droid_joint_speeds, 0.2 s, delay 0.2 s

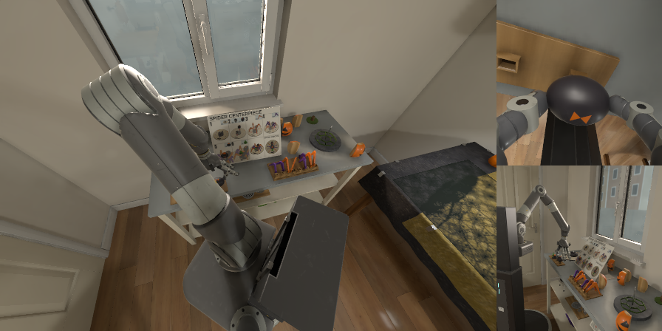R joints 9 36 -34 122 5 50 53, 337 -258 67, -26 7 -96, -51 -86 8, 61, tips 0 -44 175, 30 112 167, 0 41 178, -30 108 170. Torso joints 788. Base. Head -63 53. Camera -26 90 830, 27 -54 -80, -89 -45 0

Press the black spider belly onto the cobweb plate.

[-0.01, -0.13, -0.02, 0.01, -0.15, 0.11, 0.05, 0.69, 0.000, 0.000, 0.000, 0.000, -0.026, 0.013, 0.000, 0.000, 0.000, 0.000, -0.005, 0.003, -0.001, 0.000, 0.000, 0.00, 0.00, 0.00]
